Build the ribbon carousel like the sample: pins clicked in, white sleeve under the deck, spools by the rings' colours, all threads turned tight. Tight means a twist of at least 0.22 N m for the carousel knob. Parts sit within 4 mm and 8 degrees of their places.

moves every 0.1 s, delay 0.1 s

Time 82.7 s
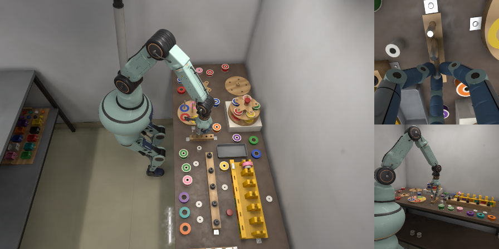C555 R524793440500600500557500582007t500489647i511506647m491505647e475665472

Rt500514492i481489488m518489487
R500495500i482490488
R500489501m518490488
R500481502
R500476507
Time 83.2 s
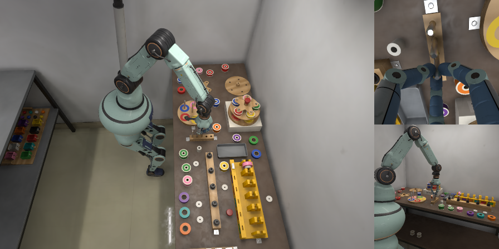C555 R524789440500600500557500582004t500490646i509506646m492504646e472663473

R501479521
R501486536
R502493547
R502498551500501500500
R502500553
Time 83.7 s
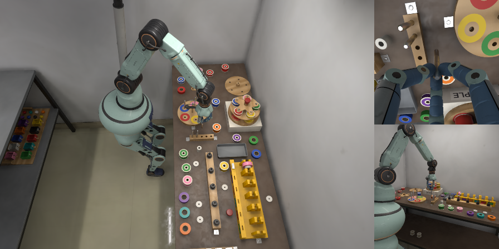C555 R525781458500600499557501582004t500490646i509506646m492504646e466658483

R502501552
R502502547501501501500
R502504542
R501507530
R501510518
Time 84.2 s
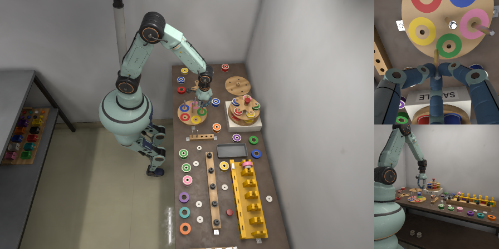C555 R526783483500600499558501581004t500490646i509506646m492504646e466657491

R501509508
R500506502
hold
R500501500
hold
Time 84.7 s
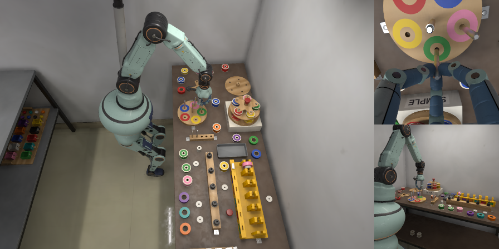C555 R526786487500600500558501581004t500490646i509506646m492504646e468658491

hold
R501503500
R501506500
R501509501
R501509501500500499500
R501507500
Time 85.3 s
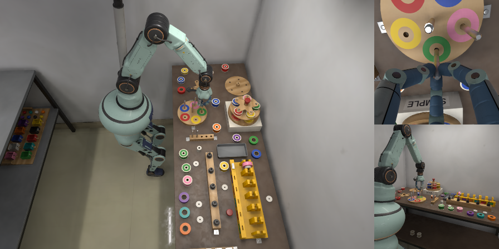C555 R527789487500600500558500581004t500490646i509506646m492504646e471660491

R500505500i483489488m518491488
hold
hold
hold
R500504500
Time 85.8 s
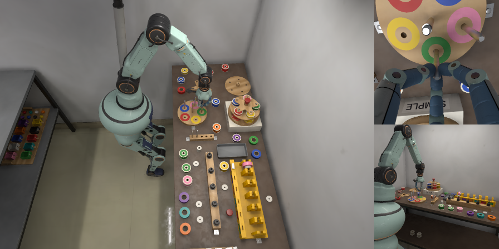C555 R527791487501600500558500581004t500490646i509505646m492504646e471660491

R500506500
R500509500
R500509500
R500509500
R500508500
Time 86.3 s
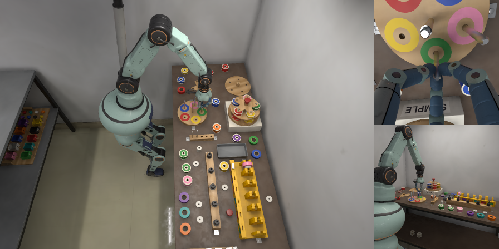C555 R527793487501600500558500581004t500490646i510505646m492504646e473662491

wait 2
R500504500
R500502500t500510495i487492492m513493492
R500502500t500503499i495497498m505498498
R500501500t500499500i501500500m499500500
Rt500497500i502501500m498501500
Rt500496500i503502500m497502500
hold
Rt500499500i502501500m498501500
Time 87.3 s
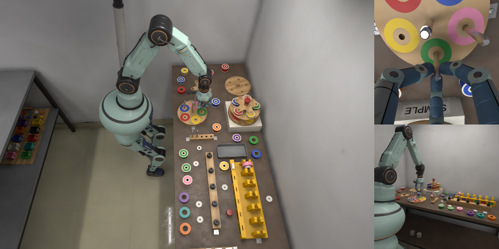C555 R527794487501600500558500581011t500486646i512507646m489506646e473662491

R501499500t500499500m497502500
R501495500t500498500m497502500
R500489499i501501500
R499480497
R498475492
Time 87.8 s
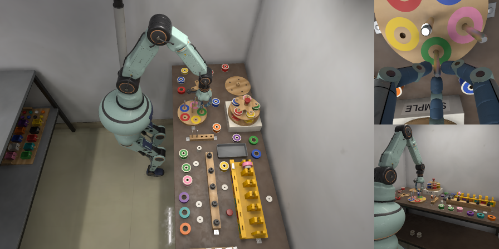C555 R527790487501600500558500581017t500484646i514508646m486508646e470659491

R495477477
R492483462t500499500i501501500m499501500
R490489453500499501500
R490493450
R489494448
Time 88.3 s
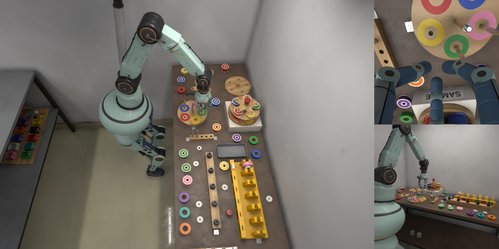C555 R523780469500600500557500582019t500483646i515509646m485509646e463656485

R489494449
R491496453500499500500
R492499458
R494504469
R496508481
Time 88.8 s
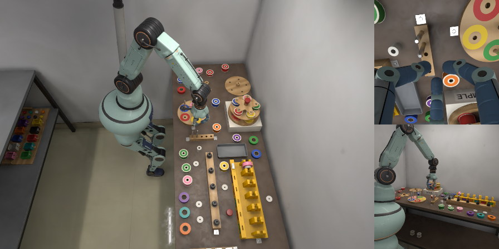C555 R518778443500600501557499582020t500483646i515509646m485509646e463657477

R499508491
R500506498
hold
hold
R500500500
